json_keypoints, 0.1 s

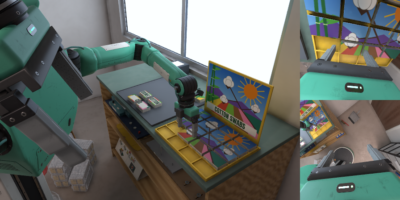R 409 -298 520, 35 19 -92, 30 -95 -8, 110. L 550 283 52, 6 -7 -100, 63 -77 10, 90. Base. Camera 537 -505 673, -15 84 -51, 99 15 -5
{"right": {"points": [367.2, -321.1, 630.3, 388.9, -236.5, 525.4, 428.4, -359.9, 514.6]}, "left": {"points": [542.7, 292.3, 171.6, 585.1, 241.0, 57.5, 515.1, 325.8, 46.8]}, "base": [0.0, 0.0, 0.000]}

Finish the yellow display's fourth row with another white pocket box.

{"right": {"points": [367.0, -321.0, 630.3, 388.6, -236.4, 525.5, 428.2, -359.8, 514.7]}, "left": {"points": [543.3, 322.9, 183.4, 585.1, 272.5, 68.7, 514.3, 356.8, 59.1]}}
